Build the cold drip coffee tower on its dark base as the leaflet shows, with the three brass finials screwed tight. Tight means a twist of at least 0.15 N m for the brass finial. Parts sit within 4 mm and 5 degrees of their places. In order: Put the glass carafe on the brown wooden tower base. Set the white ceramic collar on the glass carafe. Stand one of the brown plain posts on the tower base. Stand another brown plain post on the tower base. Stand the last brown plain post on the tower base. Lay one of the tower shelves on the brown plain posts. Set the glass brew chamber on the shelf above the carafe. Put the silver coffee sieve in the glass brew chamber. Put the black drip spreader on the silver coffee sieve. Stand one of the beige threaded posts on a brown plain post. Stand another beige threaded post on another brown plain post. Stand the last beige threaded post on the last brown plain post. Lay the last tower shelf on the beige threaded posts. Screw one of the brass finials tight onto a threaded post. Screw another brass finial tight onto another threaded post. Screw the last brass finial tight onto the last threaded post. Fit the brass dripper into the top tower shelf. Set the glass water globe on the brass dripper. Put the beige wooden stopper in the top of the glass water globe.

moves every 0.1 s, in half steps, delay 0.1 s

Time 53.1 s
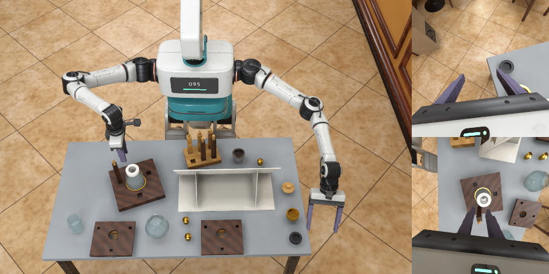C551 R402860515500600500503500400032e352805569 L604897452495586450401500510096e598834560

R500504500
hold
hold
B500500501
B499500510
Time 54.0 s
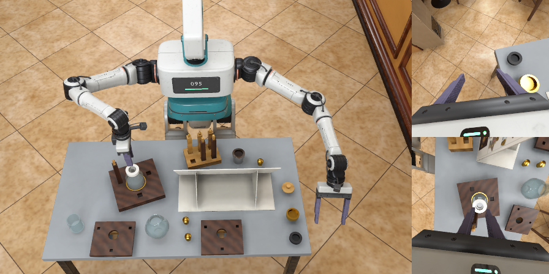C551 R413861510500600500512500401032e359806556 L620897467500587450400500500096e604834577

B495500553
B496499542
B498499526
L498498498
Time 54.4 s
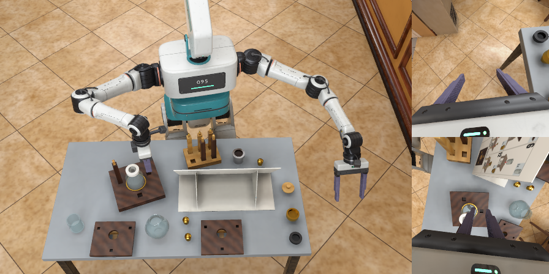C551 R431861504500600500527500404032e368806543 L641897492507586450401500486096e609834596

R496500500 L496500496
hold
hold
hold
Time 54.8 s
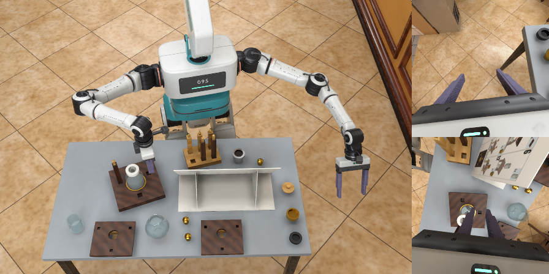C551 R430861503500600500527500404032e368806543 L641897492507586450401500485096e608834595

R506484505500500500504
R515468513
R536462527
R555466541
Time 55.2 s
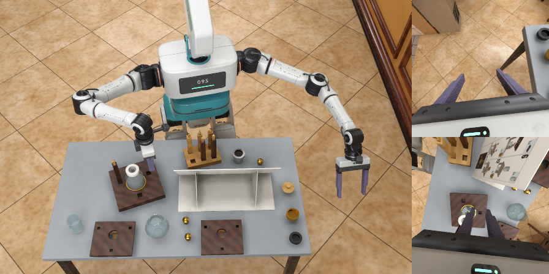C551 R433856506500600500527500404032e370803542 L641897492507586450401500485096e608834595

R568476554
R577484563
R581492565e546468480
R581496565e554466481
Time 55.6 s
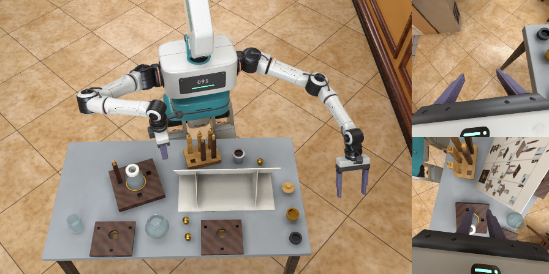C551 R446851516500600500527500404036e376799538 L641897492507586450401500485096e608834595

R581500565e560470479
R581504563e566474478
R581506563500498498500e570474480
R581512563e574478482
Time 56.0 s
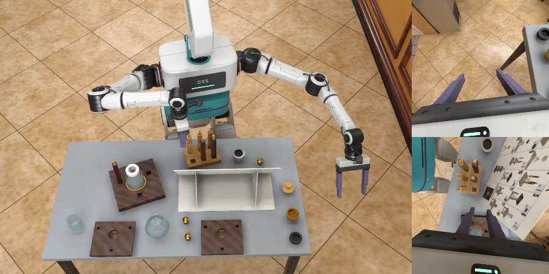C551 R467852533500600500527500404036e394790533 L641897492507586450401500485096e608834595

R571520558e571484486
R560524547
R539526532
R519524516
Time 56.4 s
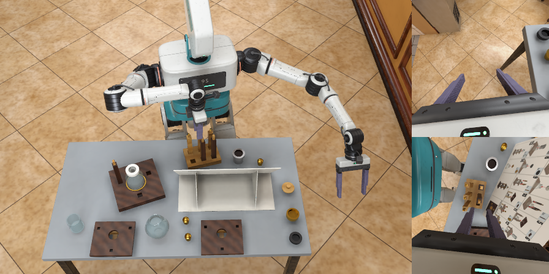C551 R480855544499600499528500404036e407787531 L641897492507586450401500485096e608834595

R506514505
R502506500
hold
hold
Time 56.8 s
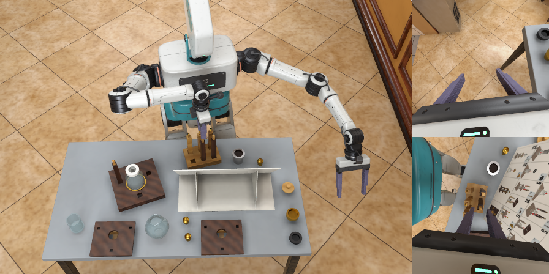C551 R483859546500600500528500404036e409788530 L641897492507586450401500485096e608834595

R500514498
R500532498
R500552500
R500564500
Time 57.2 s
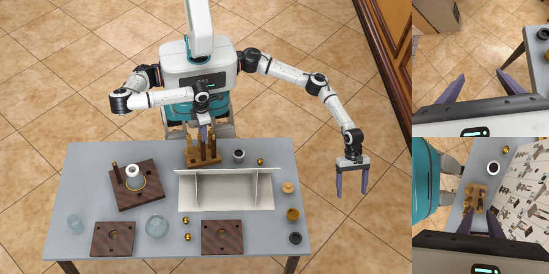C551 R483864545500600500528500404036e410791528 L641897492507586450401500485096e608834595

R500572500
R500572500e509526489
R500568500
R500560500
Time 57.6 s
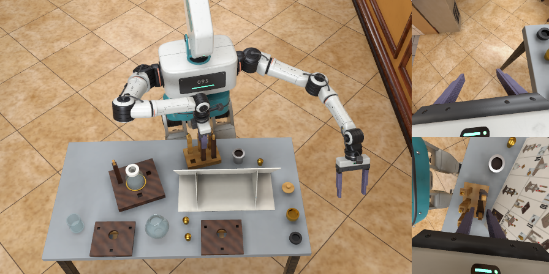C551 R483878545500600500528500404036e412796526 L641897492507586450401500485096e608834595

R500544500
R500528500
R500514500
R500506500
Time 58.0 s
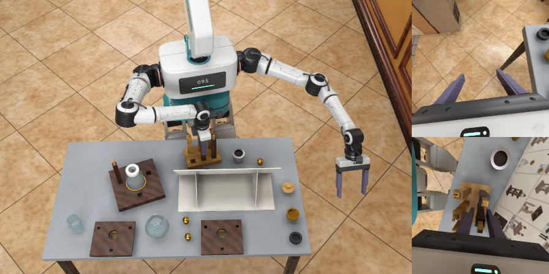C551 R483888545500600500528500404036e413801524 L641897492507586450401500485096e609834595

hold
hold
R500500500500498500464
hold
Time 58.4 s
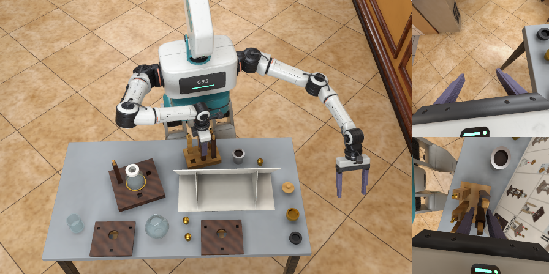C551 R483889546500600500528500404036e413802524 L641897492507586450401500485096e609834595

hold
hold
hold
hold
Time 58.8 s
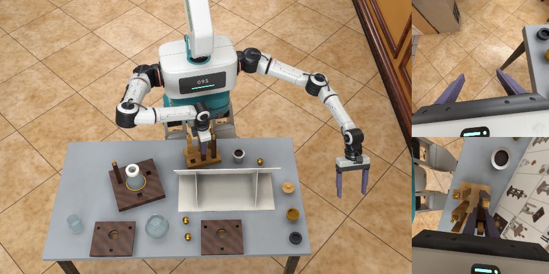C551 R483889546500600500529500404019e413802524 L641897492507586450401500485096e609834595

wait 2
R500478500
R500456500
R496438498
R489428493
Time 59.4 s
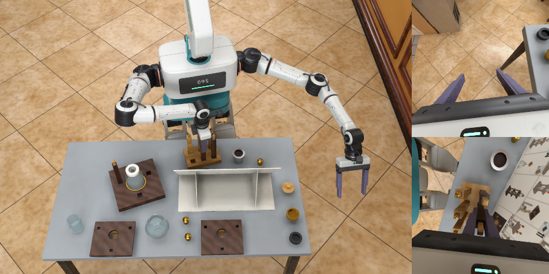C551 R483883546500600500529500404019e411798525 L641897492507586450401500485096e608834595

R474428482
R458434470500498500500e444476521
R443442461
R432452454500498502500
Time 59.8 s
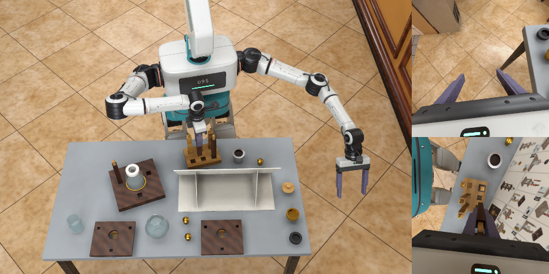C551 R476867540501600500529499404019e398793530 L641897492507586450401500485096e608834595

R425462445
R419468441500498502500
R413476440500496502500
R413482440e433516534
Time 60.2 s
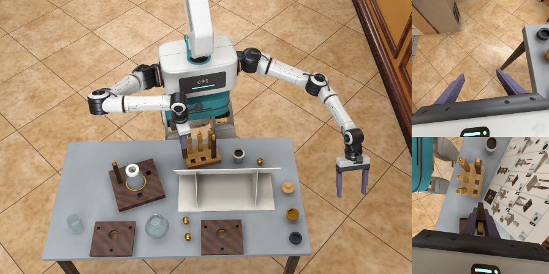C551 R461859530501600500531500405019e385796534 L641897492507586450401500485096e609834595

R413486438500498502500e441516535
R413490436e449524530
R411500436498498502500e455526528
R413506438498496502500e462522527
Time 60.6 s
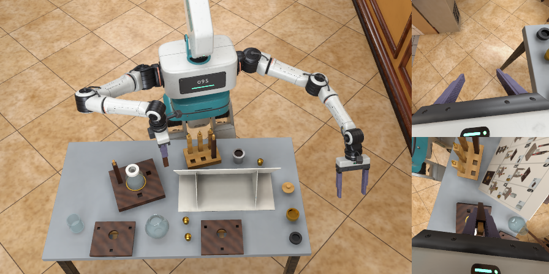C551 R439856514501600501533500406019e369802543 L641897492507586450401500485096e608834595

R419516445e470524521
R428526450e476522518
R440538455498498502500
R451548464
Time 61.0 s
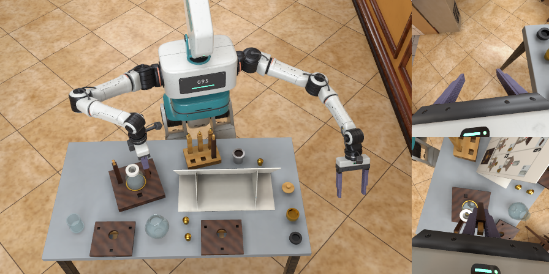C551 R422860502501600500535500406019e362808548 L641897492507586450401500485096e608834595

R462560475500498502500
R475562482
R487552489
R496536496498498500500
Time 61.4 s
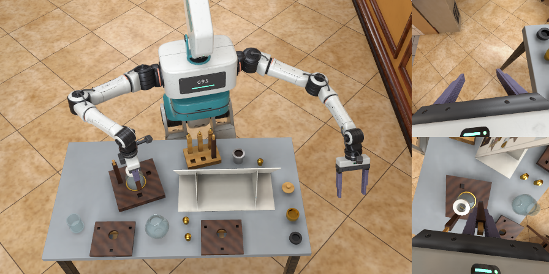C551 R414873497500600501536501407019e360813549 L641897492507586450401500485096e609834595

R500518500
hold
hold
R500500500
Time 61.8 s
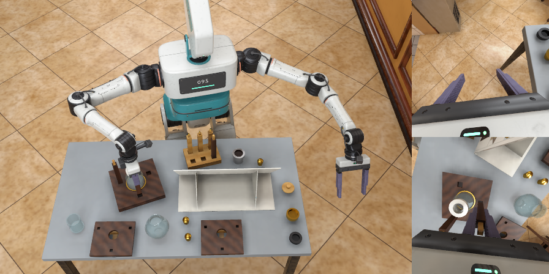C551 R414877497500600500537500407019e360813549 L641897492507586450401500485096e609834595

R500502500500502500500
R500504498
R500506498
R500506500
R500508500
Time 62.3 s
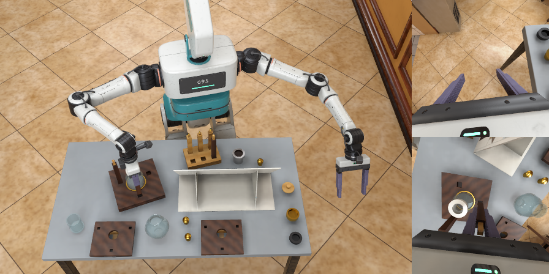C551 R414878497500600500536500407019e360814549 L641897492507586450401500485096e609834595

R498508500
R498510500
R500510500
R502508500
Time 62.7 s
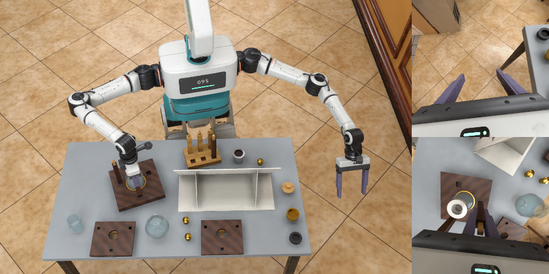C551 R414879497500600500536500407019e360814549 L641897492507586450401500485096e609834595

R502508500
R500510500
R500510500
R500510500
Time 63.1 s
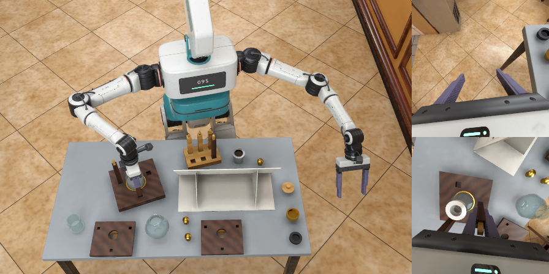C551 R414881497500600500536500407019e360815549 L641897492507586450401500485096e609834595

R500510500
R500510500
R500510500
R500512498
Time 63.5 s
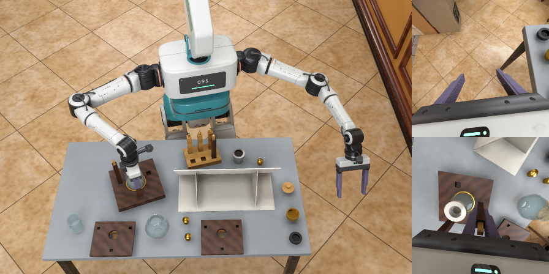C551 R414884497500600500536500407019e360816549 L641897492507586450401500485096e608834595

R500508498500500498500
R500508500
R500510500
R500510500
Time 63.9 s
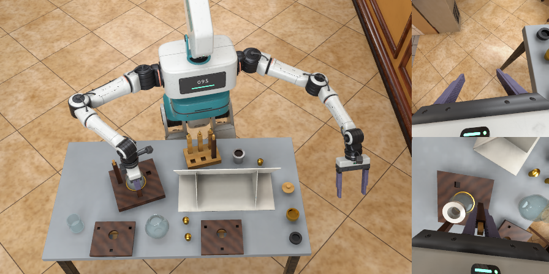C551 R414886497501600500536500407019e360817549 L641897492507586450401500485096e609834595

R500508498
hold
hold
R500500500
